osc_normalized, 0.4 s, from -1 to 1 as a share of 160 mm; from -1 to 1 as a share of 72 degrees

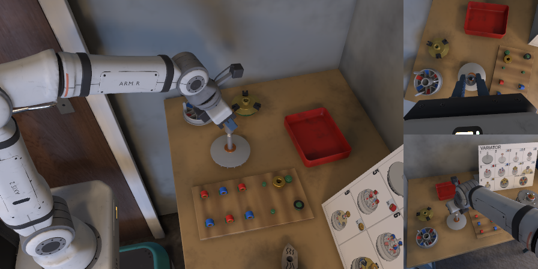R 536 158 147, 38 13 -91, 31 -95 0, 23. Camera 435 -421 829, 3 63 -78, 98 -16 -9

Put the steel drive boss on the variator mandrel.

[-0.002, 0.001, -0.205, 0.000, 0.000, 0.000, 1.00]
